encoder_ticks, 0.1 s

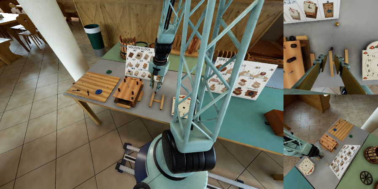R joints 25 23 138 4 20 29, 474 -201 89, 0 3 -100, -85 -52 -1, 33. Torso joints 36. Base. Head -30 50. Camera 46 172 671, 55 -32 -77, -50 -87 0
2336,2307,3617,2096,2276,2382,33,36,0,0,2048,1709,2622

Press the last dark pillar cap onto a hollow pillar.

2347,2335,3599,2045,2260,2447,33,36,0,0,2048,1709,2622
